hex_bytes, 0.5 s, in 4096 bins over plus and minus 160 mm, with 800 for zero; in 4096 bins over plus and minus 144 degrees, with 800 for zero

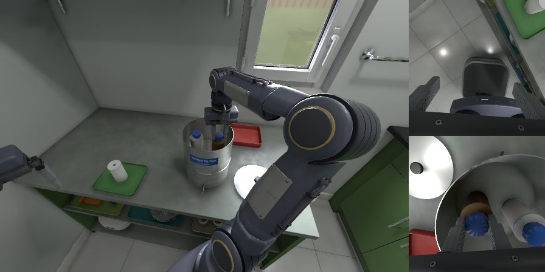R 58 418 466, 0 100 0, -99 0 -12, 33. L -399 341 170, 0 100 0, 74 0 68, 110. Base. Head -43 42. Camera 652, 0 67 74, 100 0 0

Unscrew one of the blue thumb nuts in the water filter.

8007FC7FE8017FB81A99D800805800800800800000800800800800800
